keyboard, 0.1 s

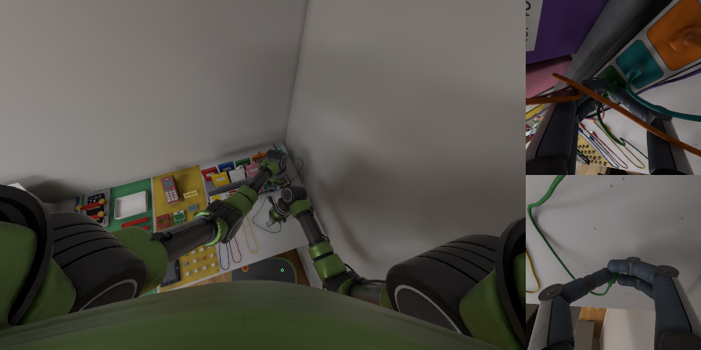R 74 910 245, 6 100 3, 83 -7 56, 0, tips 0 -10 128, 12 2 129, -12 11 131. L 23 902 420, -39 92 10, 79 39 -48, 5, tips 0 8 143, 12 -15 146, -12 -14 146. Base. Head 3 62. Camera 953, 0 88 47, 100 0 0

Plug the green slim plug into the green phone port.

L> a1 r1 w1 z12 thumb 0 2 0
